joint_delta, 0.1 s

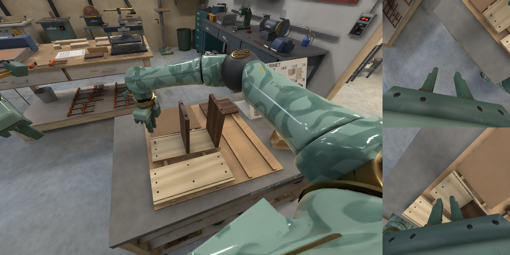R joints 96 19 -105 71 122 -91 32, 557 -113 1032, 4 0 -100, 73 -68 3, 18. L joints 101 39 -84 99 111 -107 27, 546 183 1186, 38 -1 -92, -85 -40 -35, 40. Torso joints 414. Base. Head -30 45. Camera 113 -41 1453, 61 -35 -71, -50 -87 0

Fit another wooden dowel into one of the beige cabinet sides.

R565544506592542461546500 L501500500501501499501500 B500500500 E501500
